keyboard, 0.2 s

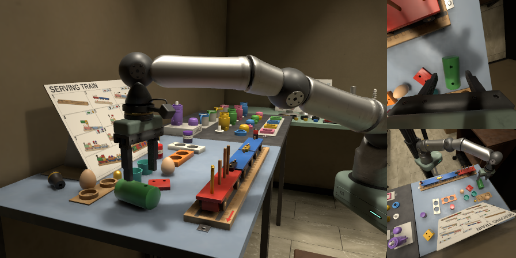R -118 233 653, 1 100 1, -55 1 -83, 68. Camera 318, 0 20 98, 100 -1 0

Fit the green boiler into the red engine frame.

> f5
